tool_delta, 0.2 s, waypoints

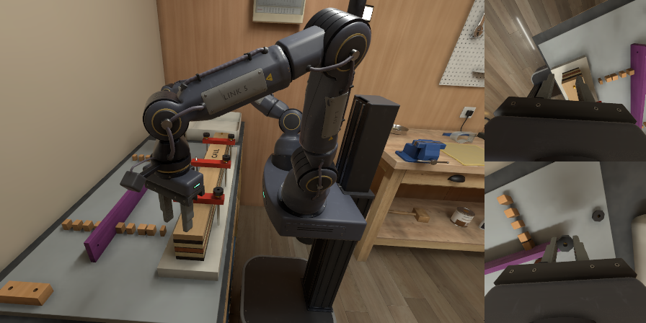R -379 463 1161, -17 98 5, 29 0 96, 30. L -119 339 367, 0 100 0, -87 0 49, 42. Base. Camera 590, 2 47 88, 100 -4 0

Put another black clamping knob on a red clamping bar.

R476459466501500498471 L500500501 B500500500
